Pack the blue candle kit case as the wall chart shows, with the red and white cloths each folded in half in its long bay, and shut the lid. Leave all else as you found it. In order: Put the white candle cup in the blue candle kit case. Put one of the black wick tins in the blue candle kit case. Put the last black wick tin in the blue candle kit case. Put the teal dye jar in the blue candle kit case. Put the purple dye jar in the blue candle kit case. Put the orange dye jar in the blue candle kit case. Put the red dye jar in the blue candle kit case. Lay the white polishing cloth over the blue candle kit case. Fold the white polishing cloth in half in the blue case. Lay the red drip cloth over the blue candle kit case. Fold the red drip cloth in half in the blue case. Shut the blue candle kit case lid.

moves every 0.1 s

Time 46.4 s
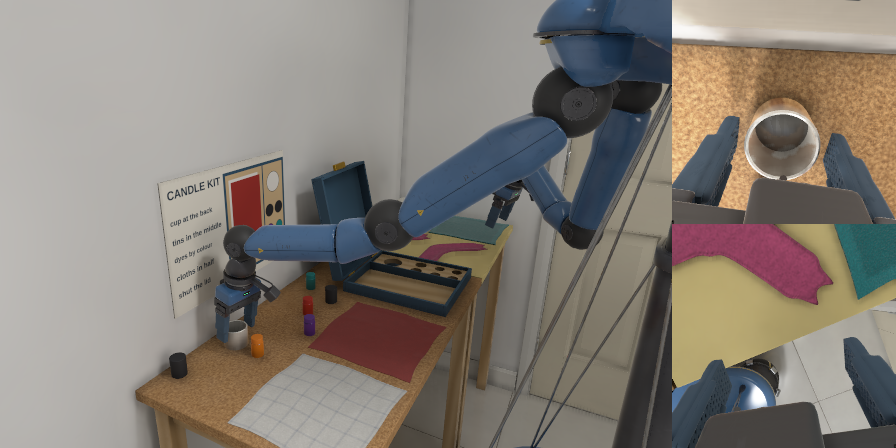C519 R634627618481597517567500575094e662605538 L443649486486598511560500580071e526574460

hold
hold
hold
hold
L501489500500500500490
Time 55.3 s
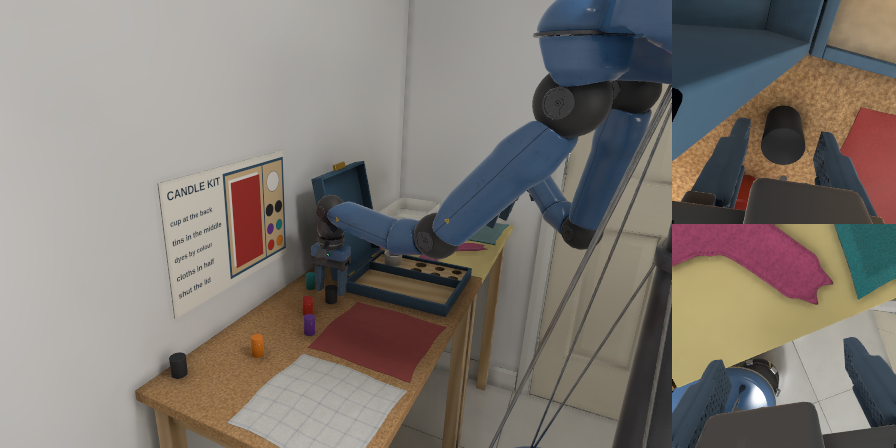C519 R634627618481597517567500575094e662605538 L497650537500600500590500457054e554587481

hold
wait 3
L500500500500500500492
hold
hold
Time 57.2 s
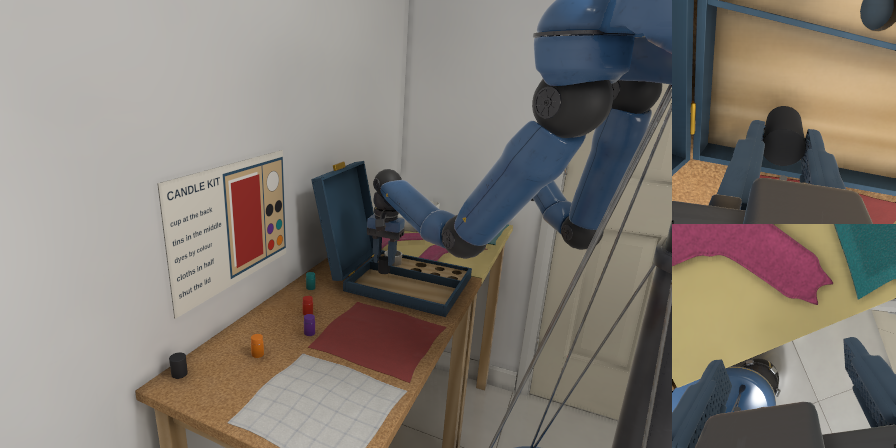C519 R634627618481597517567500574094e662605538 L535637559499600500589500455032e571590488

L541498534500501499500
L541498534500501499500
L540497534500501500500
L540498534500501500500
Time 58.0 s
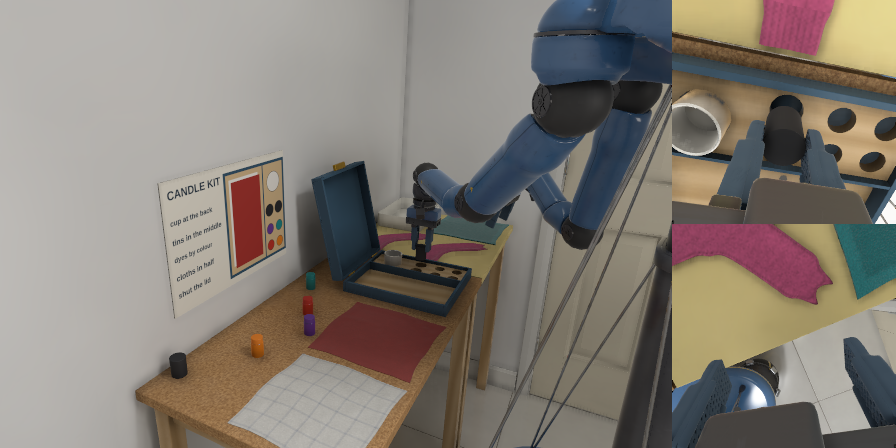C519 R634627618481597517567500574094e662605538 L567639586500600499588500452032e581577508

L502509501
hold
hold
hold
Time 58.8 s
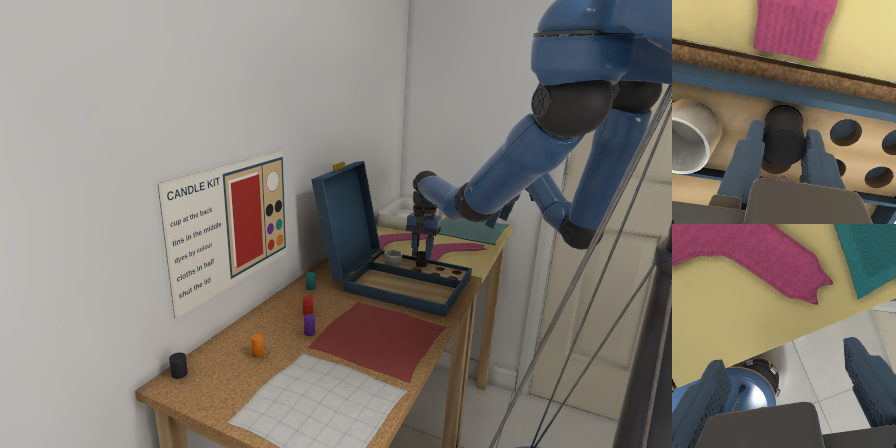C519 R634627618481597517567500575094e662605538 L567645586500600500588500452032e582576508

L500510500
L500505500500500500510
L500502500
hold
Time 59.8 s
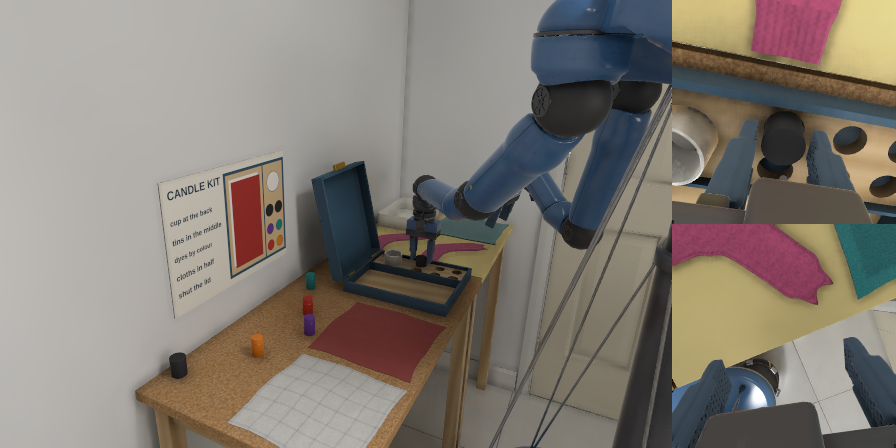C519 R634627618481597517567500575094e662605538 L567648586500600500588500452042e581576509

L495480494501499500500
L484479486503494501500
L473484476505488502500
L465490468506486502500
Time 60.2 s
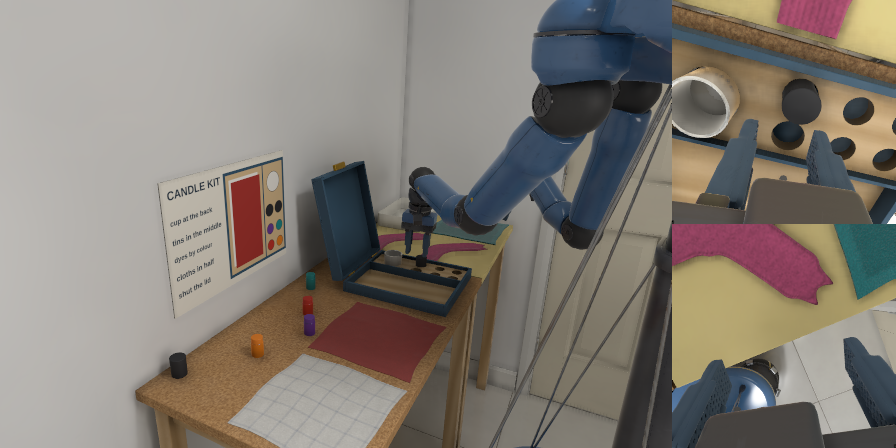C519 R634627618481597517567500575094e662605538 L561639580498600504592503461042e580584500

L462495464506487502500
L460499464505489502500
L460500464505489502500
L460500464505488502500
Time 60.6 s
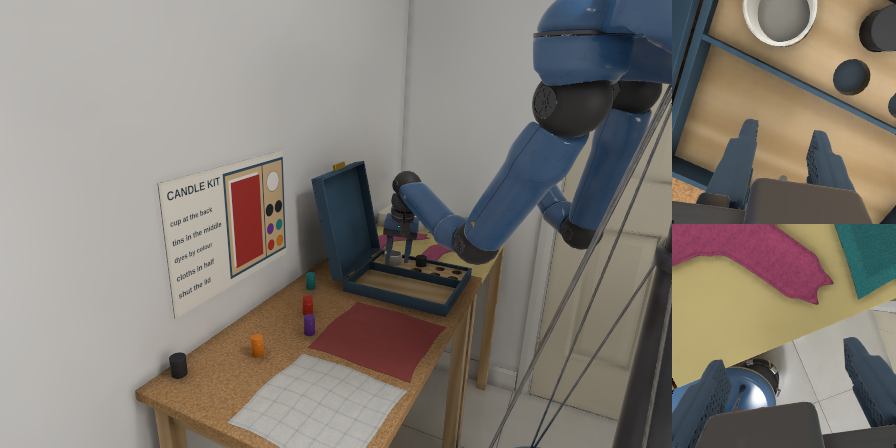C519 R634627618481597517567500575094e662605538 L544638565494599512597509478042e576594484

L461500464505488502500
L461499465506487502500
L460499464506487502500
L460500464505487502500
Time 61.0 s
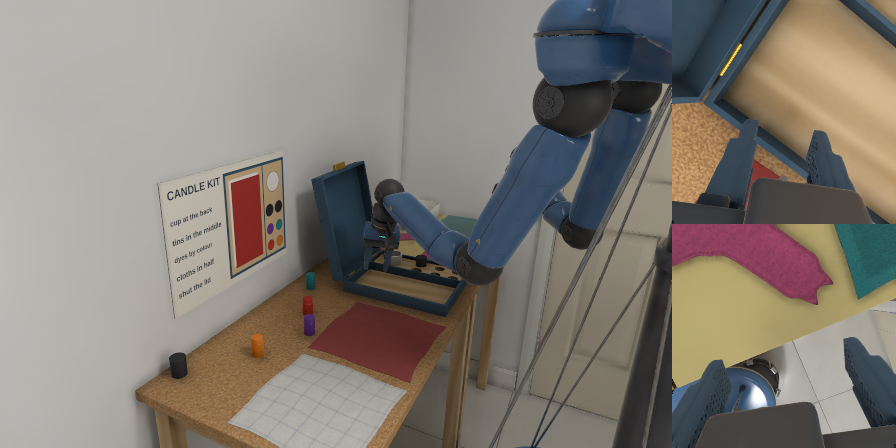C519 R634627618481597517567500575094e662605538 L526638549488597520599512499042e575599471

L460500464505487503500
L461500464506487503500
L461499464506487502500
L460499464506488502500
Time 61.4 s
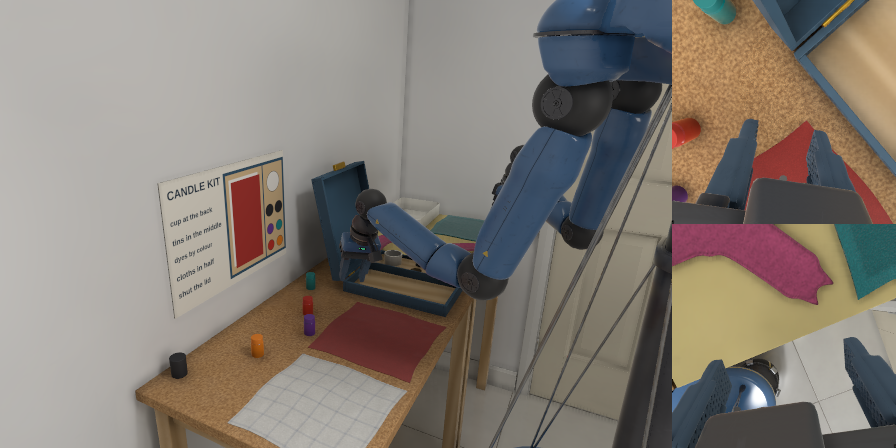C519 R634627618481597517567500575094e662605538 L509638533481595525597515519042e574602462

L460499464505488503500
L460500464505487503500
L460499465506487502500
L460499464506487502500
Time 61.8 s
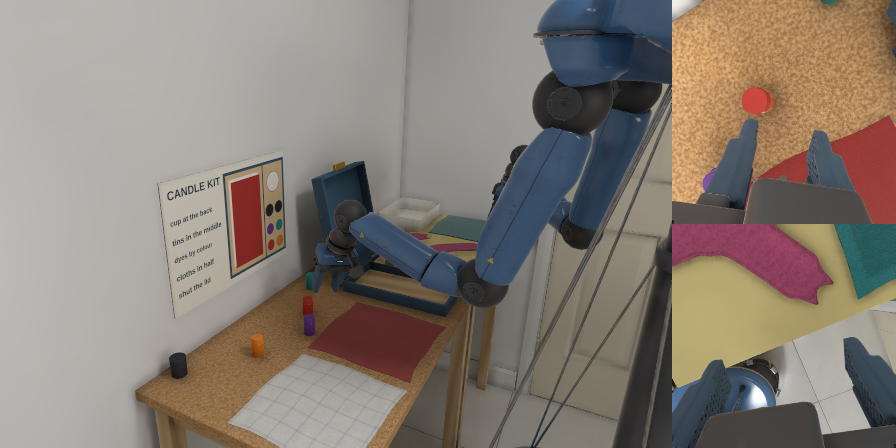C519 R634627618481597517567500575094e662605538 L493638518474592528592515536042e572603456

L460499464506487503500
L461499464506487502500
L461499463505487502500
L460499463505487503500
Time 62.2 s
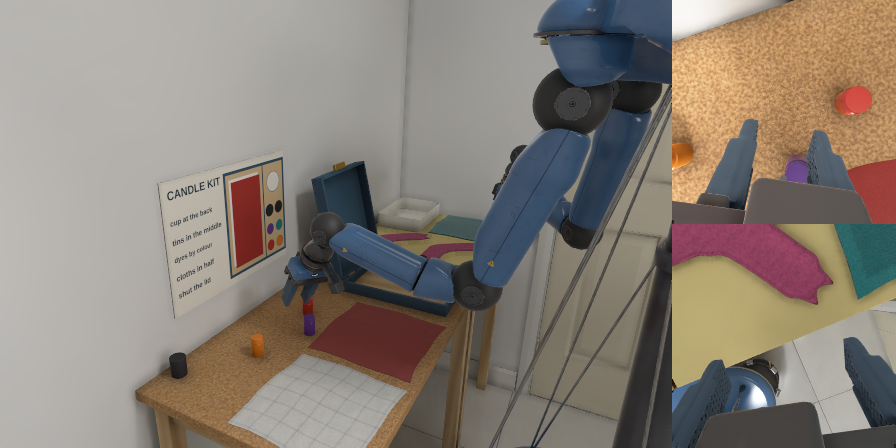C519 R634627618481597517567500575094e662605538 L474637500464588531581513557042e567602452

L460499463506487503500
L460499464506487502500
L460499463505487502500
L461499463505488502500
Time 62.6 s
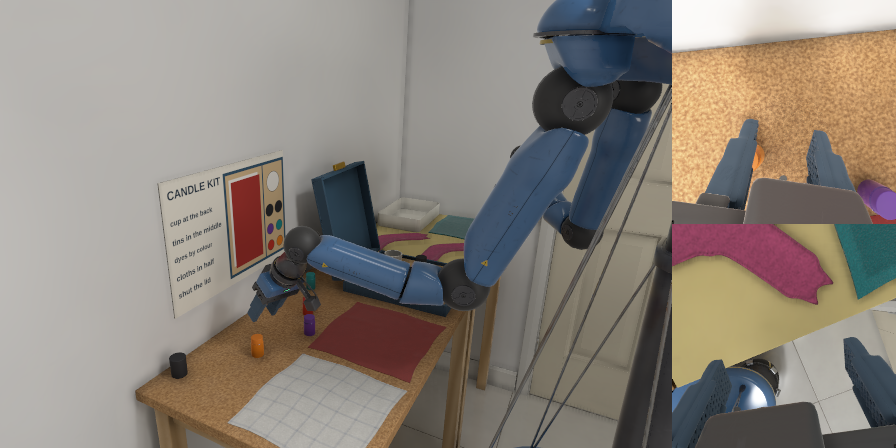C519 R634627618481597517567500575094e662605538 L456637484455584530568510573042e559600449

L461499463505488502500
L460500463505488502500
L461501463505488502500
L462503464506488502500
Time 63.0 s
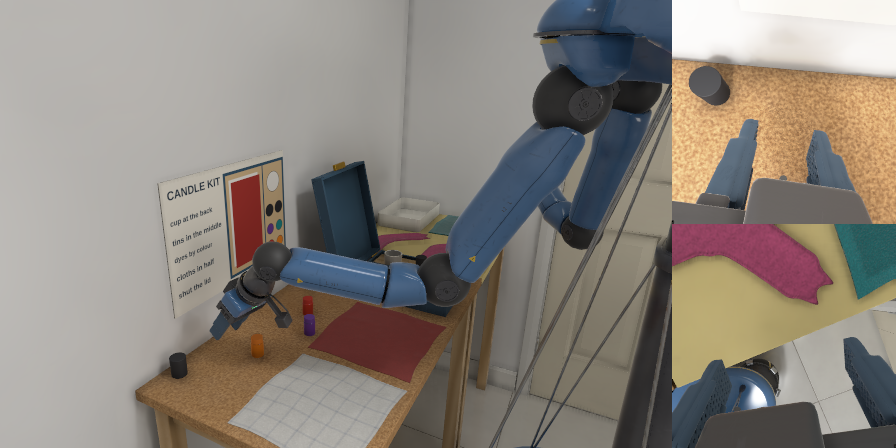C519 R634627618481597517567500575094e662605538 L438637467448580528553505584042e549595445

L465504467506487503500
L475504476504490502500
L485503486502494501500
L493501493501497501500
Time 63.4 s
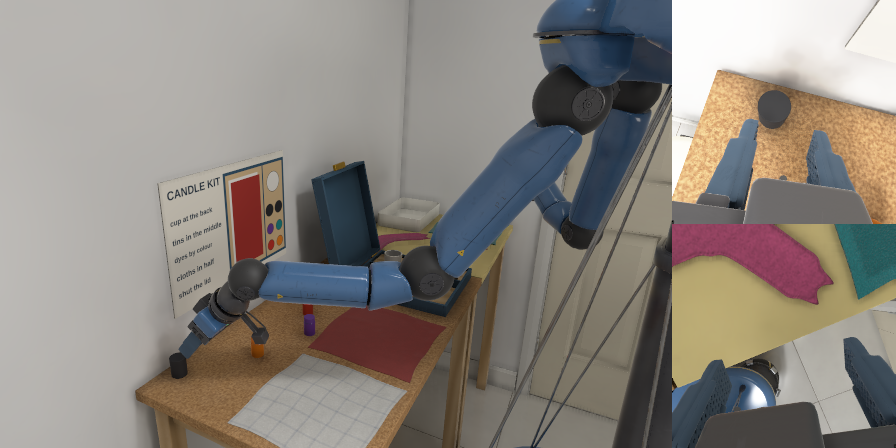C519 R634627618481597517567500575094e662605538 L427639456442577526540500591042e541590441

hold
L500500501
hold
hold
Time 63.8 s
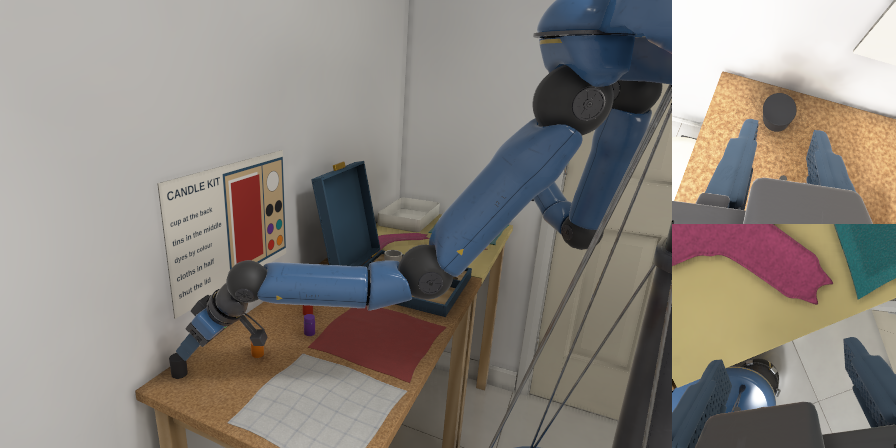C519 R634627618481597517567500575094e662605538 L426640456441577525540500592042e541590441

L490512503
L481524506
L483523506
L489515504500499500485
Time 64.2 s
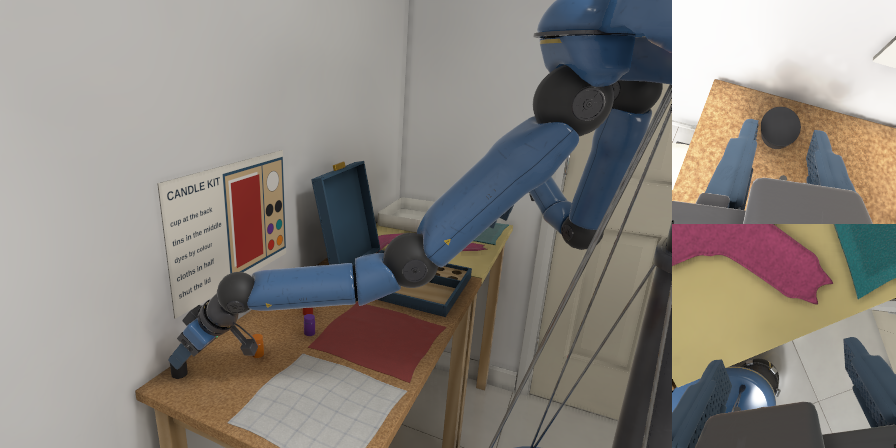C519 R634627618481597517567500575094e662605538 L420647458441577525540500592042e533583442

L495507503
L498502502
L500501500
hold
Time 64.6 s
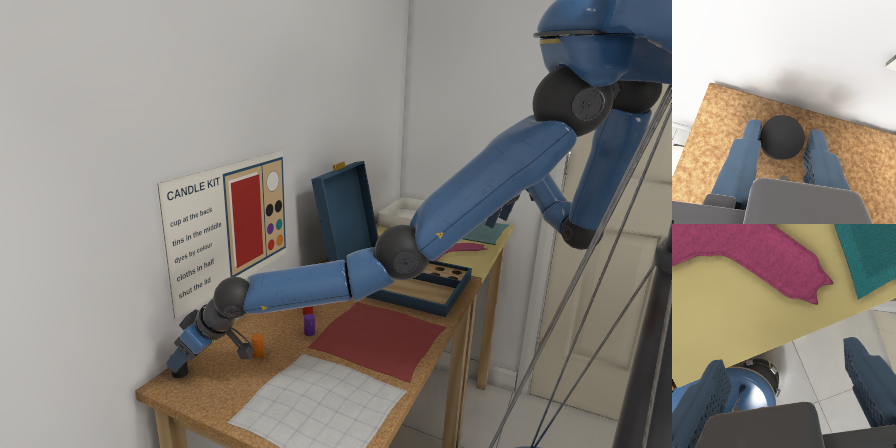C519 R634627618481597517567500575094e662605538 L419649459441577525539500592033e530581442

hold
hold
L500500500500500500491
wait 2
L501489501
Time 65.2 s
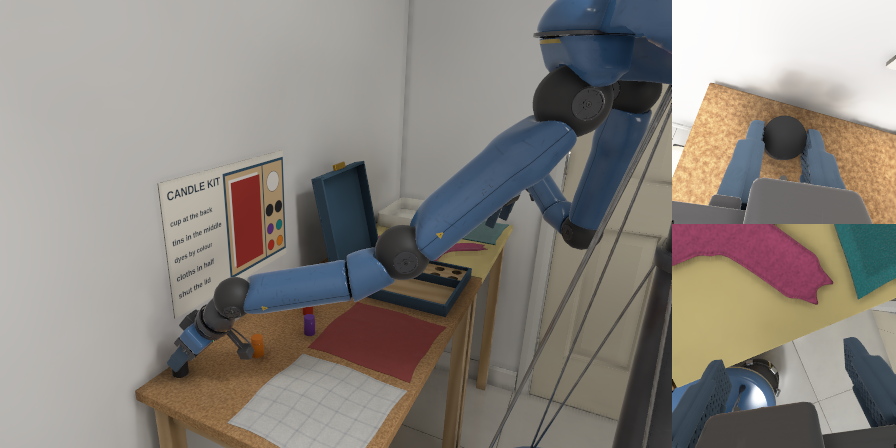C519 R634627618481597517567500575094e662605538 L419649458441577525539500592032e530581442

L505478504500501500500
L517472514500506500500
L529472524500511500500
L538480531500514500500
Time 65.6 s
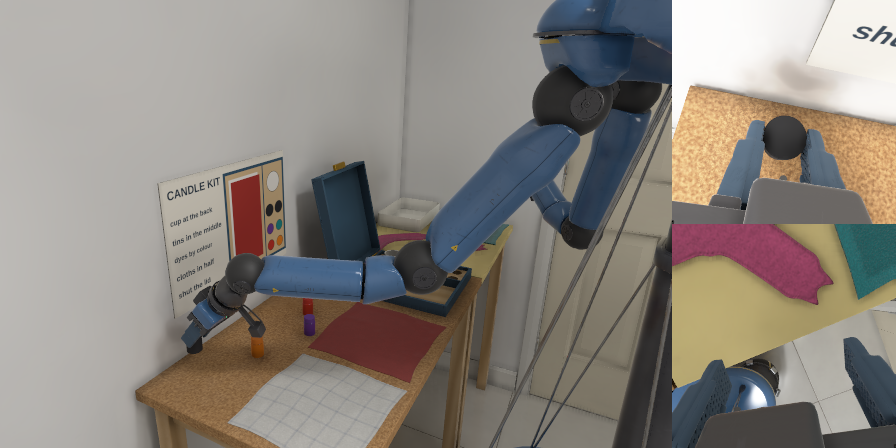C519 R634627618481597517567500574094e662605538 L428637466444577531549500587032e539588443

L543489534500514500500
L545495536501512500500
L545498536501511500500
L545500536500512500500
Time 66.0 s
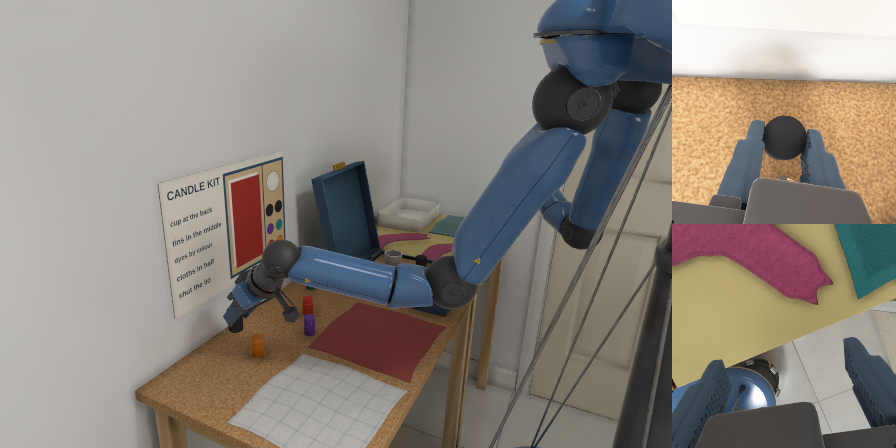C519 R634627618481597517567500574094e662605538 L445635479449577540562500579032e554597446

L545500537500512500500
L545500537501513500500
L546500536501513499500
L546501535500513499500
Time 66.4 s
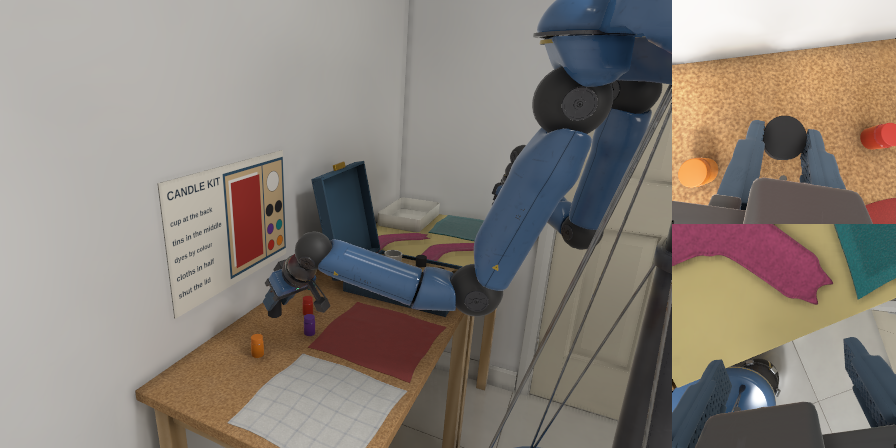C519 R634627618481597517567500574094e662605538 L467635497459577549577500564032e566602448

L545501535500513500500
L545500535500513500500
L546500535501512500500
L545500535501512500500
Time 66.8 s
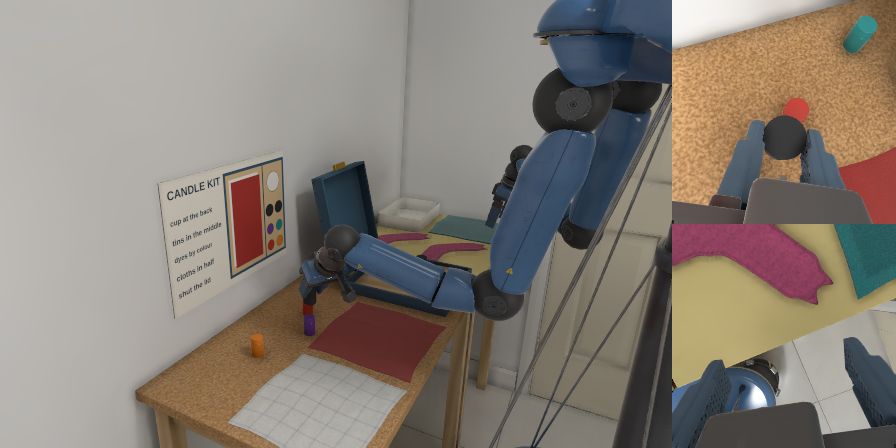C519 R634627618481597517567500574094e662605538 L485635511467577555586501551032e577605448

L545500535500513500500
L545500535500513499500
L545500535500513499500
L545499534501513500500
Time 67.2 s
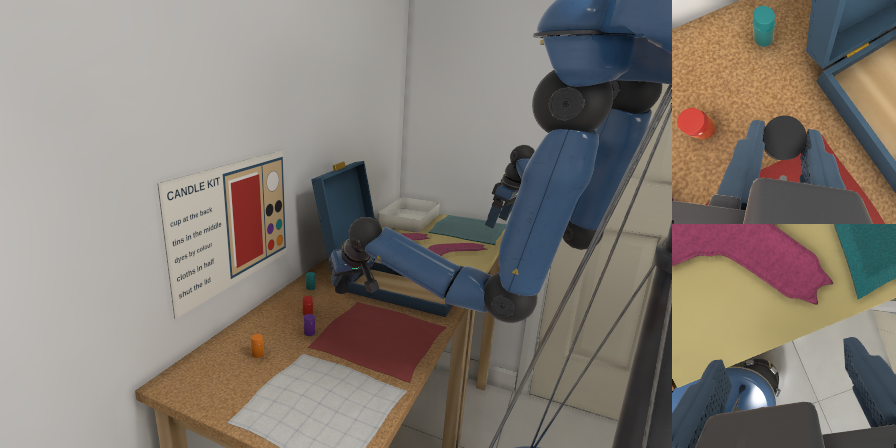C519 R634627618481597517567500575094e662605538 L504636526479577560594500533032e583606448

L545499535501512500500
L545500536500512499500
L544499536500513499500
L543499536501513500500
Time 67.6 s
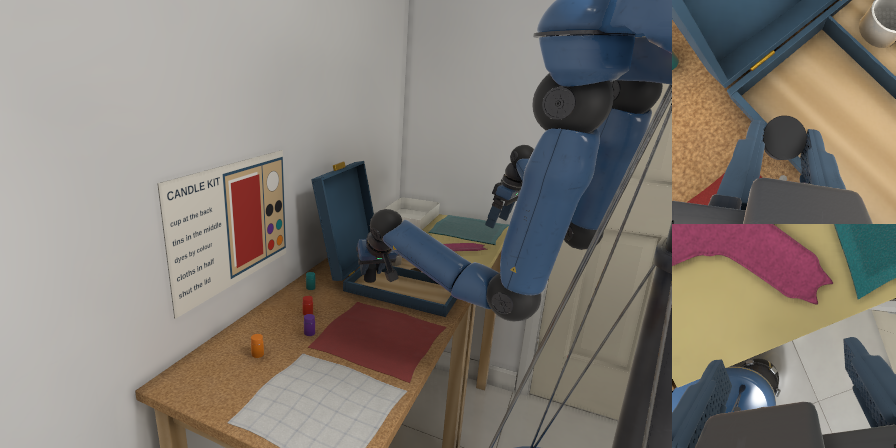C519 R634627618481597517567500574094e662605538 L526635544492577563599500512032e585606450

L542500537501513500500
L542500538500513500500
L542499538500512500500
L542500537500512500500
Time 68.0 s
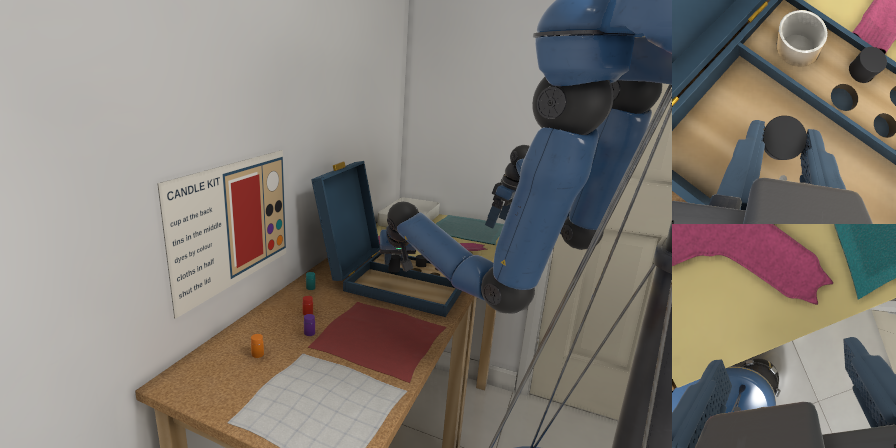C519 R634627618481597517567500574094e662605538 L545635561504577564600500494032e584605455

L541500537500512499500
L539502535500512499500
L534504530501511500500
L521509519501507500500
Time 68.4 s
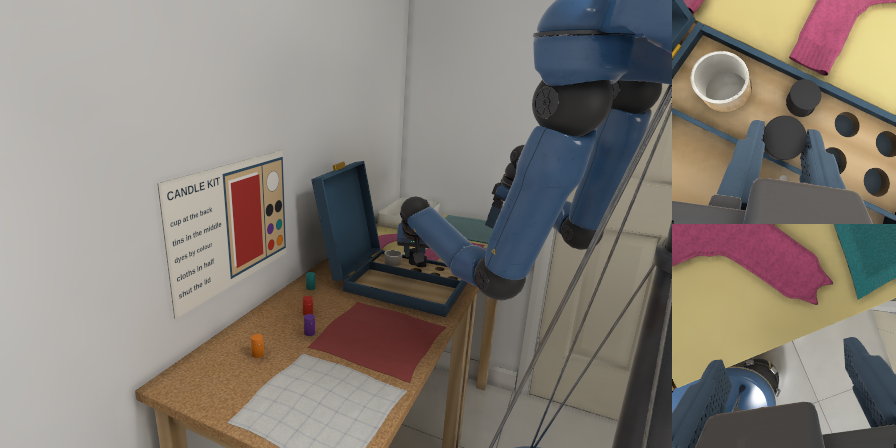C519 R634627618481597517567500574094e662605538 L561637575515577563597500477032e583603465

L509513508
L502510501
hold
hold
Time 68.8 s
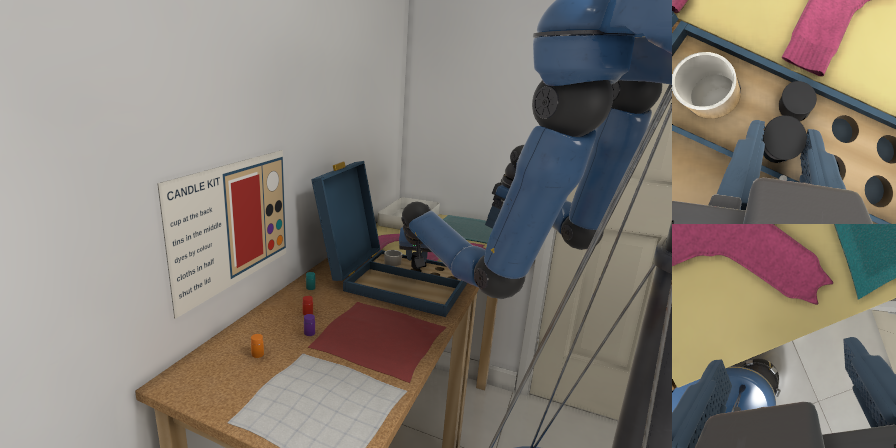C519 R634627618481597517567500575094e662605538 L562640576515576563597500476032e583603466

hold
L499500500497500500500
L499500501494500500500
L500503501
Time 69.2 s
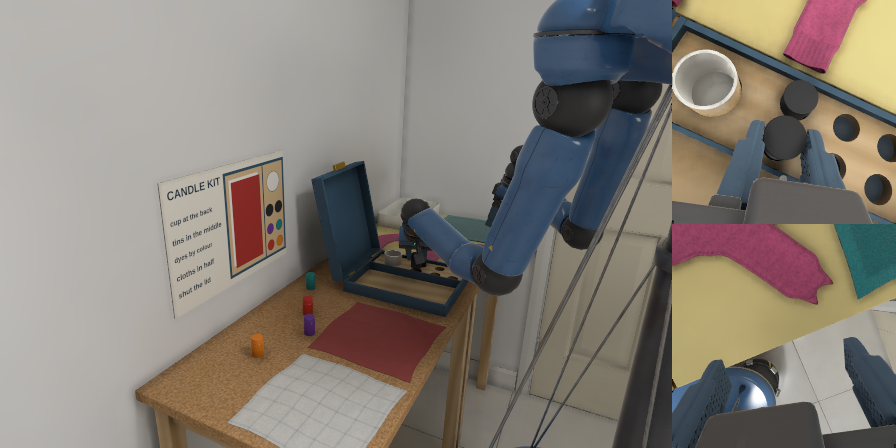C519 R634627618481597517567500574094e662605538 L562641577515579559597499476032e583602468

L500509500498500500500
L500513499
L500513500
L500510500
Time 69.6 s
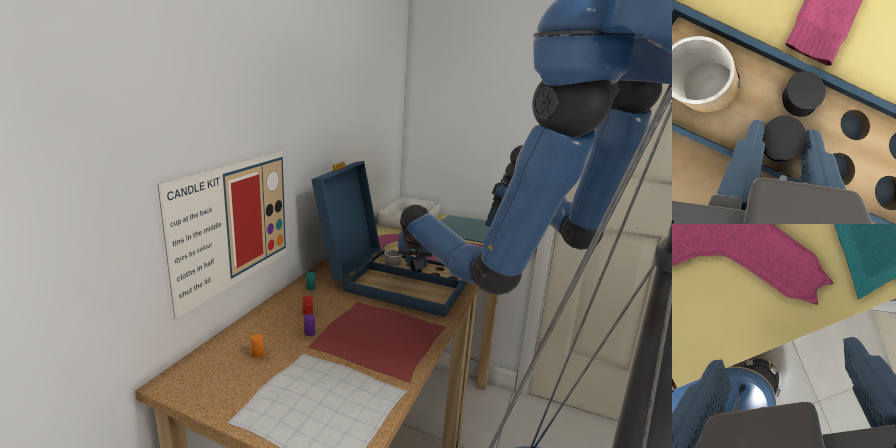C519 R634627618481597517567500575094e662605538 L562646577516580558597498476032e583602468

L500505500
L500502500
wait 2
L500500499500500500510
L500500499500500500509
L500500500
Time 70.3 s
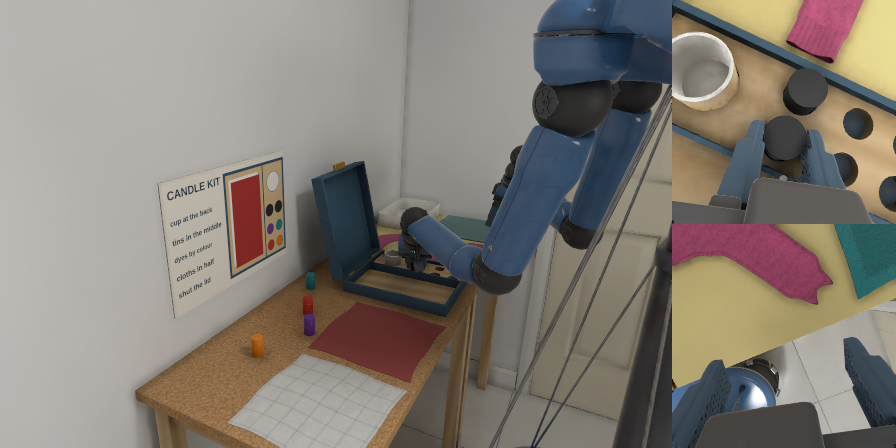C519 R634627618481597517567500575094e662605538 L562647576516580558597498476032e583602468

hold
hold
hold
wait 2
L498491494
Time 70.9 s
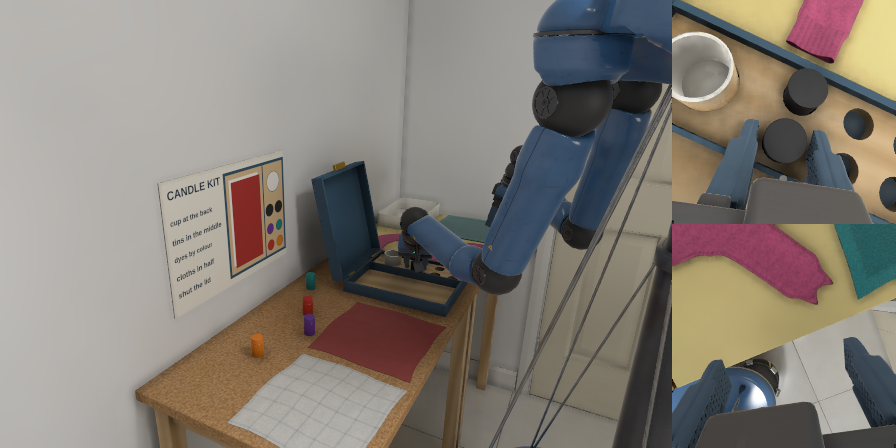C519 R634627618481597517567500575094e662605538 L562647577516580558597498476041e583602468

L495483487
L487480479
L477481474499499501500
L466489471
